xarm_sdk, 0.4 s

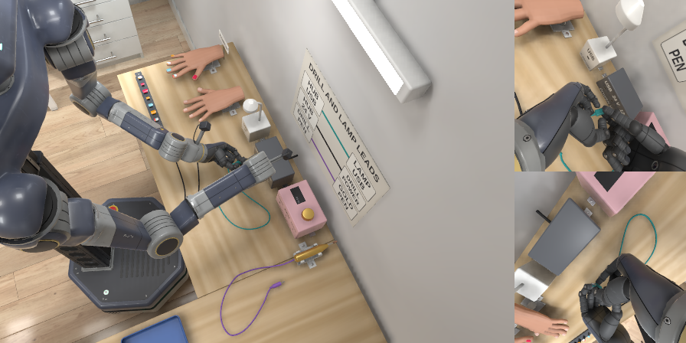R 491 91 898, -35 78 -52, 23 -47 -85, 0, tips 17 37 124, 16 57 125, 6 44 69, -10 41 60, -22 40 55. L 487 91 884, 79 -47 -39, -21 -80 56, 12, tips 17 -28 106, 17 -66 108, 6 -43 74, -10 -40 66, -22 -39 59. Base. Camera 426 -469 2069, 9 41 -91, 100 -7 6
right.set_servo_cartesian([491.1, 90.6, 897.9, -121.6, -0.6, 24.7])
right.set_gripper_position(0)
right.move_thumb(16.6, 37.0, 124.2)
right.move_index(16.0, 56.8, 125.4)
right.move_middle(6.2, 43.7, 68.5)
right.move_ring(-9.8, 40.8, 60.4)
right.move_little(-21.5, 40.3, 54.8)
left.set_servo_cartesian([486.9, 91.1, 884.3, 124.7, -47.4, 32.2])
left.set_gripper_position(104)
left.move_thumb(17.0, -27.7, 106.3)
left.move_index(17.3, -65.8, 108.1)
left.move_middle(6.2, -43.1, 74.2)
left.move_ring(-10.0, -39.9, 65.5)
left.move_little(-21.5, -39.2, 59.2)
base.move(0.0, 0.0, 0.0)

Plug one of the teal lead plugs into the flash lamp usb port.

right.set_servo_cartesian([489.4, 91.0, 897.2, -121.5, -0.4, 24.8])
right.move_thumb(17.0, 41.4, 123.0)
right.move_index(16.4, 52.0, 124.2)
right.move_middle(6.1, 43.7, 68.6)
right.move_ring(-9.9, 41.0, 60.3)
right.move_little(-21.2, 39.8, 55.0)
left.set_servo_cartesian([489.2, 89.7, 884.0, 124.6, -47.4, 32.3])
left.set_gripper_position(76)
left.move_thumb(18.0, -31.7, 106.3)
left.move_index(18.3, -60.8, 108.1)
left.move_middle(6.2, -44.1, 74.2)
left.move_ring(-10.0, -40.3, 65.7)
left.move_little(-21.3, -39.2, 59.3)
